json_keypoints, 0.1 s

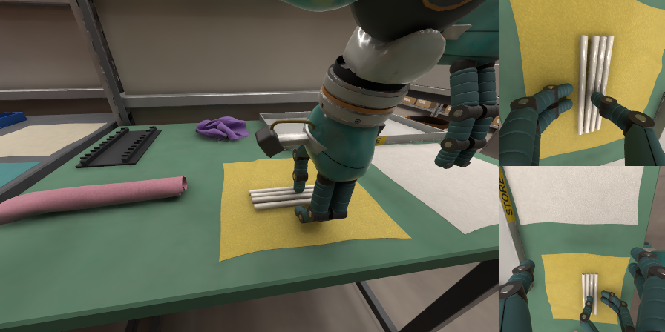R 418 -283 109, 9 0 -100, -100 -1 -9, 126, tips 0 -74 146, 12 72 147, -12 72 147. L 388 -126 22, 30 0 -95, 95 -2 30, 23, tips 0 21 146, 12 -20 147, -12 -20 147. Base. Head -9 31. Camera 197 -13 202, 84 -13 -52, -15 -99 0
{"right": {"points": [406.6, -283.7, 228.8, 490.3, -282.6, 115.9, 344.8, -284.1, 102.7], "thumb": [0.0, -73.6, 146.1], "index": [11.5, 72.2, 146.8], "middle": [-11.5, 72.0, 146.9]}, "left": {"points": [352.5, -126.4, 136.9, 408.9, -126.3, 28.7, 367.5, -125.6, 15.8], "thumb": [0.0, 20.8, 145.9], "index": [11.5, -19.6, 146.5], "middle": [-11.5, -19.8, 146.6]}, "base": [0.0, 0.0, 0.000], "head": [-0.149, 0.549]}

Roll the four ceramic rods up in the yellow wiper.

{"right": {"thumb": [0.0, -76.1, 145.3], "index": [11.5, 73.8, 146.0], "middle": [-11.5, 73.9, 146.1]}, "left": {"points": [352.5, -126.4, 136.8, 409.0, -126.3, 28.7, 367.2, -125.6, 15.7], "thumb": [0.0, 20.9, 145.9], "index": [11.5, -20.6, 146.6], "middle": [-11.5, -20.3, 146.5]}, "base": [0.0, 0.1, 0.000]}
